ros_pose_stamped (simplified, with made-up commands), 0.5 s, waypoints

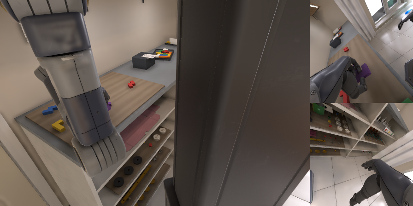R 218 -329 626, 0 0 -100, 100 1 0, 96, tips 15 -12 123, 21 106 124, 4 106 125, -13 107 122, -28 104 102. L 362 233 922, 0 0 -100, -68 74 0, 7, tips 18 -31 107, 18 -61 108, 7 -45 63, -10 -42 56, -22 -42 51. Base. Camera -240 126 1327, 81 -16 -56, -22 -98 -4
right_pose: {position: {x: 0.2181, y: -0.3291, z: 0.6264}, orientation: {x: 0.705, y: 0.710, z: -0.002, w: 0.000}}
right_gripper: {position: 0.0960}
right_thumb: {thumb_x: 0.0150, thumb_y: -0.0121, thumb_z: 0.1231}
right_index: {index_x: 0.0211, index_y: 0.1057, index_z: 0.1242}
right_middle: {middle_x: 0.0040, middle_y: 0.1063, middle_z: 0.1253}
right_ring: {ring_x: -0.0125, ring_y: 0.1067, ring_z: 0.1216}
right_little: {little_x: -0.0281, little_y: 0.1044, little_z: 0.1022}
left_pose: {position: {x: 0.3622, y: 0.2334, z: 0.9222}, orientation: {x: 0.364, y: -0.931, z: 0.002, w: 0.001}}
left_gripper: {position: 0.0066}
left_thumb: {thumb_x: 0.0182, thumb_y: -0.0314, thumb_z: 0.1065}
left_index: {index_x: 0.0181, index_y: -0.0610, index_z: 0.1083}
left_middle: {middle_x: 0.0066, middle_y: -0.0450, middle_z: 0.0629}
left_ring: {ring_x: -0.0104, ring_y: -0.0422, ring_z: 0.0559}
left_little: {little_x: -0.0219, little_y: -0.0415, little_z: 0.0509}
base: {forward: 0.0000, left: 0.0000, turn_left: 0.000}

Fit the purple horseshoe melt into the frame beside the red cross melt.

right_pose: {position: {x: 0.2194, y: -0.3304, z: 0.6252}, orientation: {x: 0.705, y: 0.710, z: -0.002, w: -0.001}}
right_thumb: {thumb_x: 0.0149, thumb_y: -0.0120, thumb_z: 0.1231}
left_pose: {position: {x: 0.3643, y: 0.2311, z: 0.9223}, orientation: {x: 0.364, y: -0.931, z: 0.001, w: 0.001}}
left_gripper: {position: 0.0000}
left_thumb: {thumb_x: 0.0181, thumb_y: -0.0378, thumb_z: 0.1029}
left_index: {index_x: 0.0200, index_y: -0.0519, index_z: 0.1035}
left_middle: {middle_x: 0.0067, middle_y: -0.0450, middle_z: 0.0629}
left_ring: {ring_x: -0.0104, ring_y: -0.0437, ring_z: 0.0552}
left_little: {little_x: -0.0211, little_y: -0.0407, little_z: 0.0514}
base: {forward: 0.0703, left: -0.0698, turn_left: 0.000}
